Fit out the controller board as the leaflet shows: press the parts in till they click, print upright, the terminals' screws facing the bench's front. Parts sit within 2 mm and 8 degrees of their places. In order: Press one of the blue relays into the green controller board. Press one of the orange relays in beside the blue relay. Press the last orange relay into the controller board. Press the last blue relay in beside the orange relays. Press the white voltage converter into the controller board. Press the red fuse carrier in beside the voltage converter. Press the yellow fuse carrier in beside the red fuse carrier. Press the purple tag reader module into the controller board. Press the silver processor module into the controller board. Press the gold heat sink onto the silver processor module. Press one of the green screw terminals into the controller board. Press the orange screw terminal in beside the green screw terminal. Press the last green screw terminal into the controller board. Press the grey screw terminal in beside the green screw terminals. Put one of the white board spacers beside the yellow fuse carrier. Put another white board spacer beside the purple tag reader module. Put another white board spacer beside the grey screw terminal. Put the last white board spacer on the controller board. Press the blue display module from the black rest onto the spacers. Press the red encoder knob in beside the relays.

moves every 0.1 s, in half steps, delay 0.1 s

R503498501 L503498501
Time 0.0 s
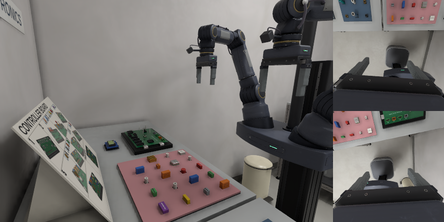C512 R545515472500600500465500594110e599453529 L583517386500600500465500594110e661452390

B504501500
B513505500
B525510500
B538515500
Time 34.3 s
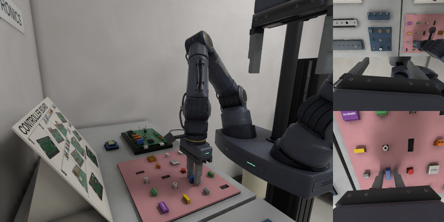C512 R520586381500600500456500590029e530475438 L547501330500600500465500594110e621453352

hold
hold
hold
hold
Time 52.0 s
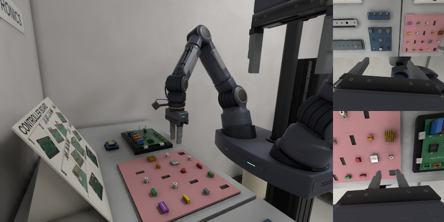C512 R507571424500600500456500590041e536461476 L547501330500600500465500594110e621453352

R579510421
R577518426
R559530443
R540538462
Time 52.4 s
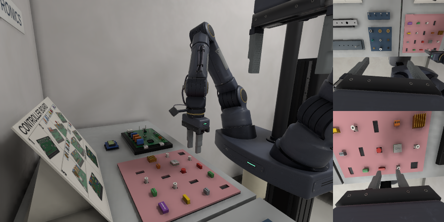C512 R525573406500600500456500590041e537461464 L547501330500600500465500594110e621453352

R520534483
R508522497
R501510502
hold
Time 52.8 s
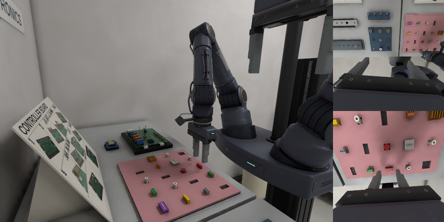C512 R529580403500600500456500590041e536463456 L547501330500600500465500594110e621453352

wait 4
R501500504
hold
hold
hold
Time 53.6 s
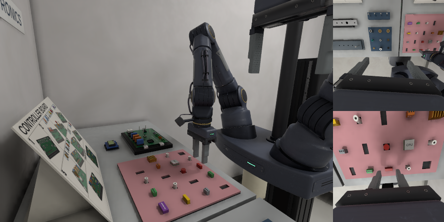C512 R529580403500600500456500590041e536464455 L547501330500600500465500594110e621453352

R501512502
R501526502
R501532504
R501528504e485514486
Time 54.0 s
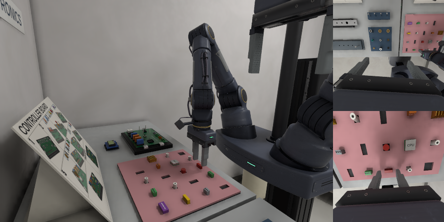C512 R529583403500600500456500590041e535465454 L547501330500600500465500594110e621453352

R501518502
R501510502
hold
hold
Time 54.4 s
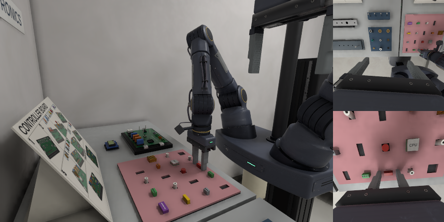C512 R529587403500600500456500590041e533467451 L547501330500600500465500594110e621453352

hold
R501498502500500500460
hold
hold
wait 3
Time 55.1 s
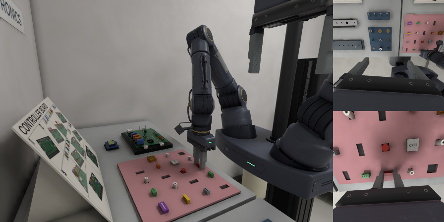C512 R529587403500600500456500590024e533467451 L547501330500600500465500594110e621453352

hold
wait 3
R503484501
R501468502
R492454509
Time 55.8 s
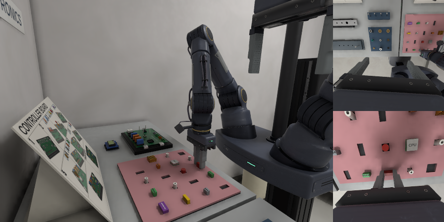C512 R529585403500600500456500590024e533466452 L547501330500600500465500594110e621453352

R479448520
R460450538
R442452555
R429460566
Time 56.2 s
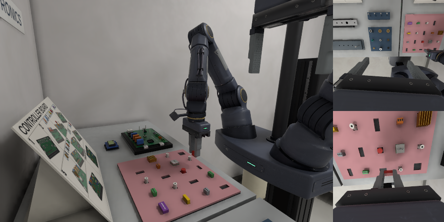C512 R522575408500600500456500590024e535462461 L547501330500600500465500594110e621453352

R424466569
R421474573
R418480576
R419486573501500502500
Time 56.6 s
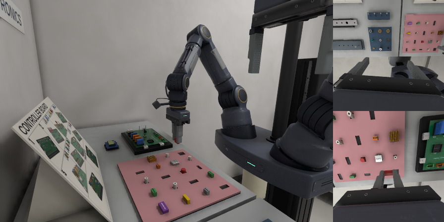C512 R506569423501600500456501590024e536461475 L547501330500600500465500594110e621453352

R419490573
R418494576
R419498573
R416498576
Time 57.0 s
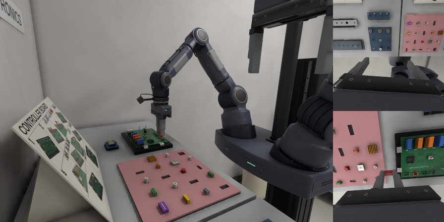C512 R489567438500600500456500590024e535462483 L547501330500600500465500594110e621453352

R418498576
R419500573
R417500574
R418498576e466534524
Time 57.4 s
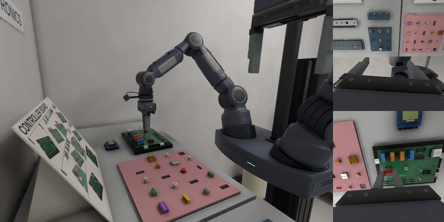C512 R472567453500600500456500590024e530466488 L547501330500600500465500594110e621453352

R421500573
R424510569
R432522561
R453536543
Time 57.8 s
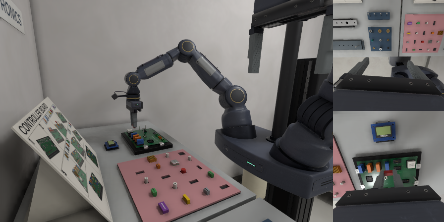C512 R457568467500600500456500590024e523474492 L547501330500600500465500594110e621453352

R475544525
R489540512
R497526503
R502512499
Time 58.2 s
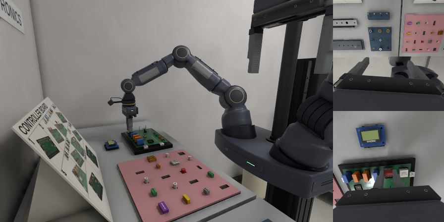C512 R450577473500600500456500590024e517481493 L546501330500600500465500594110e621453352

hold
hold
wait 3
R501498497
hold
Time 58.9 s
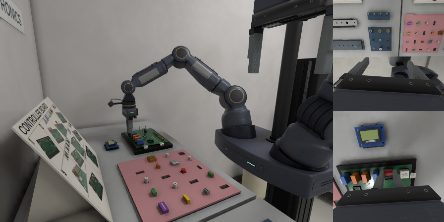C512 R450578473500600500456500590024e516482493 L546501330500600500465500594110e621453352

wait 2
R502502499
R504506499
R504510501
R503508501
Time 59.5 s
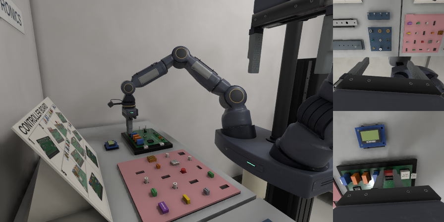C512 R450579472500600500456500590024e516482492 L546501330500600500465500594110e621453352

R503508501
R502508499
R503510501
R502510499
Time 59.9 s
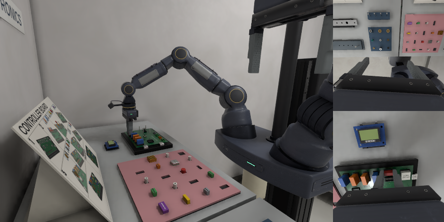C512 R450580473500600500456500590024e515483492 L547501330500600500465500594110e621453352

hold
R502508499
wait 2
R502504499
R502500499500500500515
R502498499500500500507
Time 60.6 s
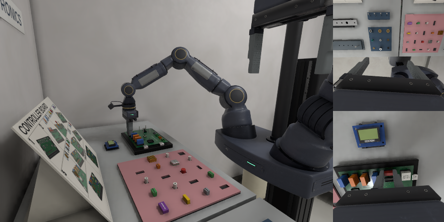C512 R450581473500600500456500590024e515483492 L547501330500600500465500594110e621453352

hold
hold
hold
hold
